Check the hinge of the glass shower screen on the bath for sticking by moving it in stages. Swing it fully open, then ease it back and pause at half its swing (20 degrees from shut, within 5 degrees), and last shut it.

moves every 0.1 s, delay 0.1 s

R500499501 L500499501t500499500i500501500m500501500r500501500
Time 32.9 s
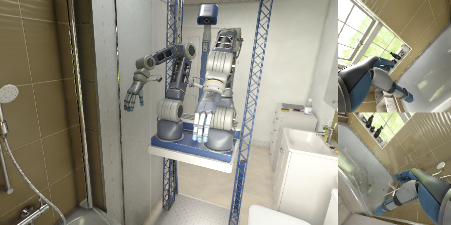C517 R466566485500600500459500409081t513490603i518589604m503590605r489590602e526504570 L527557393500600500541500591081t513510603i518411604m503411605r489410602e566489489

L499500502501500502500t500489501i500512501m500512500r500512500
L496501502502501504500t500488501i500514501r500512500
R501500501 L492504503504502508500t500486500i500513500m500512500r500511500
L487506505506503512500t500488500i500511500m500512500r500512500
L485507507507504514500t500498500i500501500m500501500r500507500
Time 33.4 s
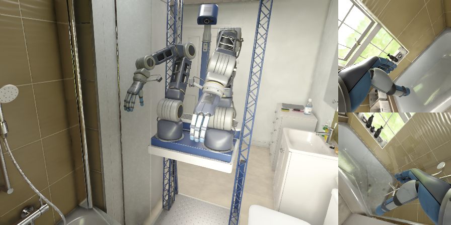C517 R466566485500600500459500409081t513490603i518589604m503590605r489590602e526504570 L523559394491599505542499591058t513496604i518427605m503424605r489423602e565489488

L483507507507505515500t500490500i500506500m500504500r500508500
L482507507508504516500t500495500i500504500m500505500
L483507508508504516500m500505500
L483506508508504516500t500499500m500501500
L483506509508504516500t501489498i500507499m500503499
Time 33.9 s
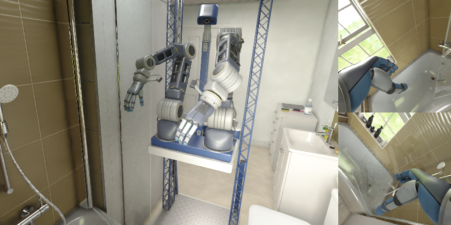C517 R466566485500600500459500409081t513490603i518589604m503590605r489590602e526504570 L513563398465591521550499587043t513488604i518433605m503432605r490433602e564490483

L482506510508504516500t500499500i500501500m500501500
L483505510508504516500t500502500i500499500m500502500
L483505511508504516500
L483505512508504516500i500498500
L484504512507504516500
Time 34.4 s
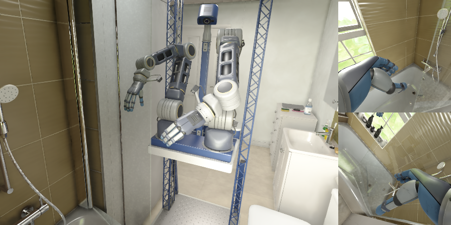C517 R466566485500600500459500409081t513490603i518589604m503590605r489590602e526504570 L502565404442572538557502582040t513486604i518434605m504433605r490433602e562491475

L485503512507504515500t500501500
L487502511506504512500
L492500508504502509500
L496499505503501505500
hold
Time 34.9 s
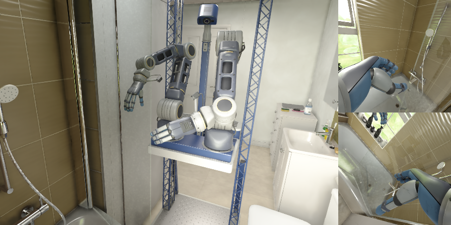C517 R466566485500600500459500409081t513490603i518589604m503590605r489590602e526504570 L495566409430553548560507580041t513487604i518434605m504434605r490433602e560494467

hold
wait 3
L501499502
L501499503
hold
hold
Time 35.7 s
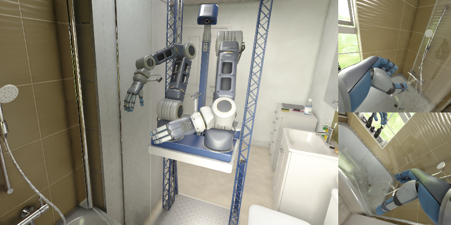C517 R466566485500600500459500409081t513490603i518589604m503590605r489590602e526504570 L495566410430552549561506579041t513487604i518434605m504434605r490433602e560494467

L500499501t500499500i500501500m500501500r500501500
L497499504t500495500i500505500m500505500r500505500
L494499507
L489499512t500496500i500505500m500505500r500505500
L485499515t500496500i500505500m500505500r500505500
L484499517i500505500m500505500r500505500
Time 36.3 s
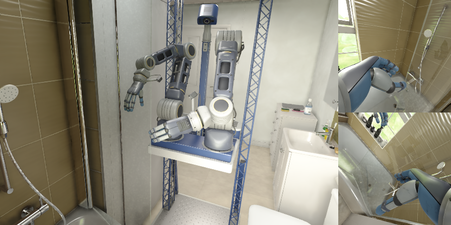C517 R466566485500600500459500409081t513490603i518589604m503590605r489590602e526504570 L492566413430552549561506579032t513483604i518439605m504439605r490438602e559493468

L485499516t500497500i500505500m500505500r500506500
L488499513t500497500i500505500m500505500r500506500
L492499509t500496500i500505500m500505500r500506500
L496499505t500496500i500505500m500505500r500506500
Lt500496500i500505500m500505500r500506500
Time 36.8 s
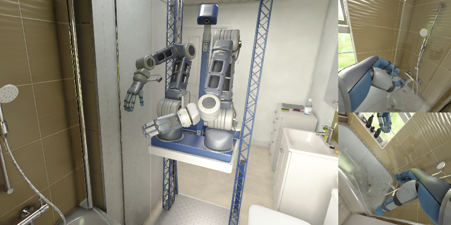C517 R466566485500600500459500409081t513490603i518589604m503590605r489590602e526504570 L485566420430552549561506579020t513479604i518446605m504446605r490447602e559492472

Lt500496500i500505500m500505500r500506500
Lt500496500i500505500m500505500r500506500
Lt499496500i500506500r500501499
Lt499496500i500500499m500500499
Lt500495500i500499499r500499499
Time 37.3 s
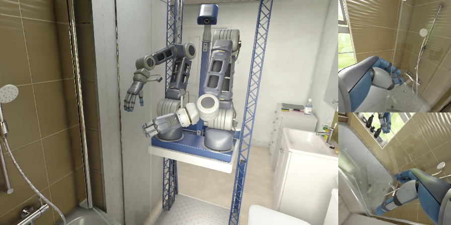C517 R466566485500600500459500409081t513490603i518589604m503590605r489590602e526504570 L485566420430552549561506579007t513473604i518453606m504453606r489453603e558492472

L499499500t500495500
L495499495499501501500t500495500m500499500
L490499490499502501500t500498499
L481499482499503501500t501491497i500503499m500501500r500501500
L473500476499505501500t501486495i500505498m500503499
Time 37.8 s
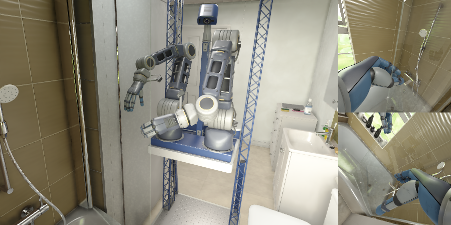C517 R466566485500600500459500409081t513490603i518589604m503590605r489590602e526504570 L483566418431552550562507578008t512472606i518452605m504452605r489452602e557493470

L467500471498506502500t502484495i499505498
L463499470498506503500r500501500
L461499470498506503500t501489497i500504499
L460499472498506503500r500502499
L458499474498506503500
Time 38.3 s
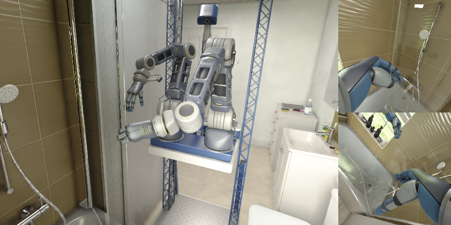C517 R466566485500600500459500409081t513490603i518589604m503590605r489590602e526504570 L465566403435551556570511570002t513468604i517454604m504454604r489453602e548503452

L458499476498506502500t501490496i499505498m500502499
L457499479498505502500
L458499481499505503500
L462499484499505503500r501501500
L468498488499504502500
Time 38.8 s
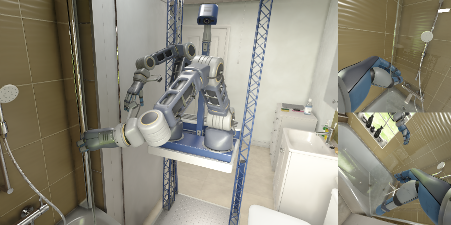C517 R466566485500600500459500409081t513490603i518589604m503590605r489590602e526504570 L442566390440550562577516561002t513468604i517454604m503454604r489453602e534519437

L475498491499503502500
L480498494499502502500
L486498496
L490498497500501501500
L491499498500501501500
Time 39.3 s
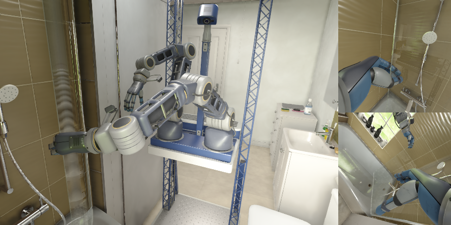C517 R466566485500600500459500409081t513490603i518589604m503590605r489590602e526504570 L429566386443549565580519556002t513468604i517454605m503453604r490453602e525533431

L491499498500501501500
L491499498499501501500
L493499498
L495499500i500503499
L496499501500500500500t500485496i500501500r500501500
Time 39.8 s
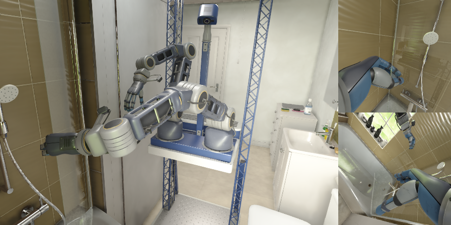C517 R466566485500600500459500409081t513490603i518589604m503590605r489590602e526504570 L424566384444549567582521554004t513472605i517457603m503455604r490454602e521540429

Li500499500m500499500
L497500502t501484495i500500499
L499500503i500501500
L504500505500499500500i500501500r500501500
L512500506500497500500
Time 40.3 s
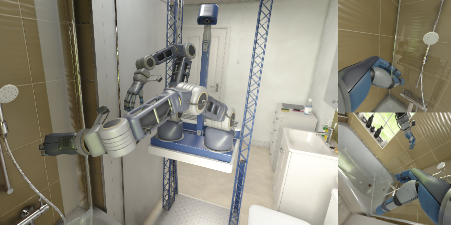C517 R466566485500600500459500409081t513490603i518589604m503590605r489590602e526504570 L424566384444549567582520554005t513473605i517457603m503454603r490455602e521540429

L523499509500496499500t501488496i500505498m500501500r500502499
L533499512501496498500t501492497r500505498e521462515
L537499515501496498500
L537499516501495498500
L536499517501495497500
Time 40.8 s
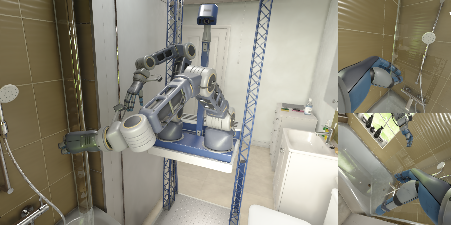C517 R466566485500600500459500409081t513490603i518589604m503590605r489590602e526504570 L436566388440549563578518560002t513468604i517454605m503453604r489453603e530524434

L536499519501495497500
L535499520501496498500
L534499520501496498500
L531499520501496498500
L528499519501496498500
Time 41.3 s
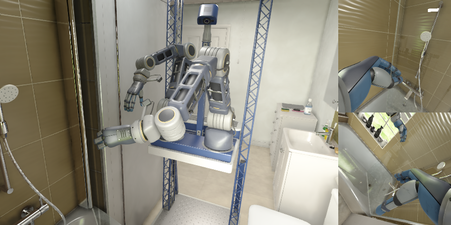C517 R466566485500600500459500409081t513490603i518589604m503590605r489590602e526504570 L455566397436551558573514567002t513468604i517454604m503454604r489454603e543508445

L521499515501497499500
L513499511501498499500t501492498i500507497r501504498
L506499506
hold
hold
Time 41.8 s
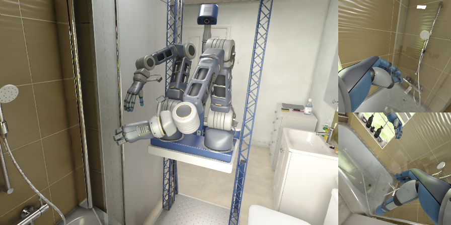C517 R466566485500600500459500409081t513490603i518589604m503590605r489590602e526504570 L465566403434551555569512571002t513470604i518456604m503454604r490455602e548502452

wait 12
Li499507497m500502499r500502499
hold
hold
hold
hold
hold
L501499503
L507499507500499500500
L514499512500498499500
L522499519501496499500
